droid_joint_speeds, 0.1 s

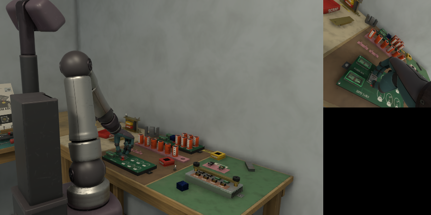R joints -85 13 -36 121 -41 27 77, 370 292 46, 0 0 -100, 99 14 0, 15, tips 15 32 124, 24 62 125, 6 61 125, -10 41 66, -21 39 59. Torso joints 527. Base. Camera -333 -884 574, 60 77 -22, 79 -62 2

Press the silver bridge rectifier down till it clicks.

[0.00, 0.00, 0.00, 0.00, 0.00, 0.00, 0.00, 0.90, 0.000, 0.000, 0.000, 0.000, 0.000, 0.000, 0.000, -0.027, 0.002, 0.000, 0.000, 0.000, 0.000, 0.000, 0.000, 0.000, 0.000, 0.000, 0.00]
